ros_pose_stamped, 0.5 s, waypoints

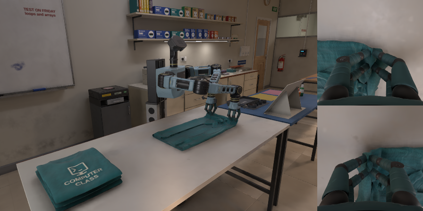R 537 -44 824, 1 0 -100, -42 -91 0, 2, tips 18 -12 128, 19 6 127, -19 7 128, -19 -9 128. L 352 50 826, 0 1 -100, 43 90 1, 2, tips 19 11 128, 19 -7 128, -19 -8 128, -19 8 128. Base. Camera 652 -1562 1346, -41 87 -27, 91 42 -3
right_pose: {position: {x: 0.5369, y: -0.0437, z: 0.8244}, orientation: {x: -0.977, y: 0.214, z: -0.003, w: 0.001}}
right_gripper: {position: 0.0018}
right_thumb: {thumb_x: 0.0182, thumb_y: -0.0116, thumb_z: 0.1283}
right_index: {index_x: 0.0186, index_y: 0.0063, index_z: 0.1273}
right_middle: {middle_x: -0.0186, middle_y: 0.0075, middle_z: 0.1283}
right_ring: {ring_x: -0.0186, ring_y: -0.0086, ring_z: 0.1280}
left_pose: {position: {x: 0.3515, y: 0.0497, z: 0.8257}, orientation: {x: -0.220, y: -0.976, z: -0.004, w: 0.000}}
left_gripper: {position: 0.0021}
left_thumb: {thumb_x: 0.0185, thumb_y: 0.0113, thumb_z: 0.1284}
left_index: {index_x: 0.0186, index_y: -0.0070, index_z: 0.1279}
left_middle: {middle_x: -0.0186, middle_y: -0.0079, middle_z: 0.1281}
left_ring: {ring_x: -0.0186, ring_y: 0.0080, ring_z: 0.1282}
base: {forward: 0.0000, left: 0.0000, turn_left: 0.000}

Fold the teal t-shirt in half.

right_pose: {position: {x: 0.5229, y: -0.0750, z: 0.8647}, orientation: {x: -0.977, y: 0.214, z: 0.000, w: -0.005}}
right_gripper: {position: 0.0000}
right_thumb: {thumb_x: 0.0183, thumb_y: 0.0061, thumb_z: 0.1194}
right_index: {index_x: 0.0186, index_y: -0.0183, index_z: 0.1112}
right_middle: {middle_x: -0.0186, middle_y: -0.0193, middle_z: 0.1111}
right_ring: {ring_x: -0.0186, ring_y: 0.0183, ring_z: 0.1110}
left_pose: {position: {x: 0.3361, y: 0.0174, z: 0.8666}, orientation: {x: -0.220, y: -0.976, z: 0.002, w: 0.002}}
left_gripper: {position: 0.0000}
left_thumb: {thumb_x: 0.0185, thumb_y: -0.0062, thumb_z: 0.1201}
left_index: {index_x: 0.0186, index_y: 0.0189, index_z: 0.1117}
left_middle: {middle_x: -0.0186, middle_y: 0.0190, middle_z: 0.1109}
left_ring: {ring_x: -0.0186, ring_y: -0.0190, ring_z: 0.1110}
base: {forward: 0.0001, left: 0.0000, turn_left: 0.000}
